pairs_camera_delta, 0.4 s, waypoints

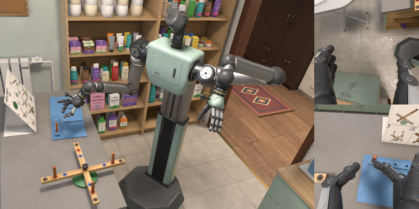R -576 56 1778, -69 71 12, -50 -59 64, 28, tips 0 -23 144, 23 99 132, 0 22 146, -23 103 129. L 240 89 1366, -34 92 19, -34 -31 89, 126, tips 0 76 145, 23 -74 147, 0 -74 147, -23 -74 147. Base. Camera 2151, 14 -82 -56

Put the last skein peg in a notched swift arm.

R: position x=-48 y=+64 z=+64 rotation rx=-4.6 ry=+1.0 rz=+2.5 grip=+2 thumb thumb_x=+0 thumb_y=-1 thumb_z=+0 index index_x=+0 index_y=+3 index_z=-3 middle middle_x=+0 middle_y=+0 middle_z=+0 ring ring_x=+0 ring_y=+0 ring_z=+0 | L: position x=+0 y=+0 z=+0 rotation rx=-0.1 ry=+0.0 rz=+0.0 | base forward=+0 left=+0 turn_left=+0.0
